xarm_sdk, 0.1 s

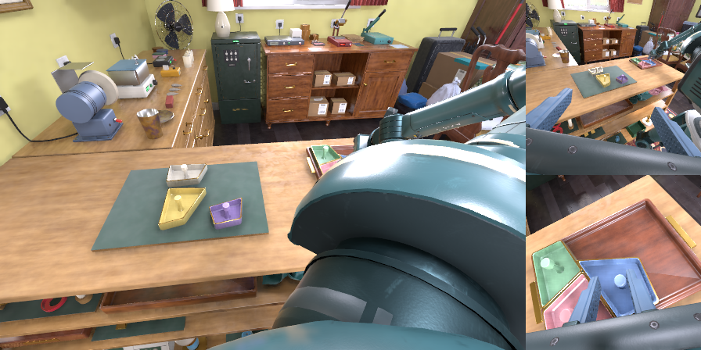R 190 -725 76, 30 -57 -76, -89 -46 0, 36. L 356 287 364, 19 -94 -28, -98 -16 -13, 110. Base. Head -52 40. Camera 81 -68 492, 47 -61 -64, -79 -61 0
right.set_servo_cartesian([190.1, -725.4, 76.1, -179.9, -40.1, -62.6])
right.set_gripper_position(280)
left.set_servo_cartesian([355.9, 286.5, 364.4, -155.6, -71.9, -103.8])
left.set_gripper_position(850)
base.move(0.0, 0.0, 0.0)
head.move(-52.4, 39.9)

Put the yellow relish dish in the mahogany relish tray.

right.set_servo_cartesian([208.6, -692.1, 98.1, -179.9, -40.1, -55.6])
right.set_gripper_position(303)
left.set_servo_cartesian([356.0, 286.9, 364.4, -155.6, -71.9, -103.8])
head.move(-52.3, 39.9)
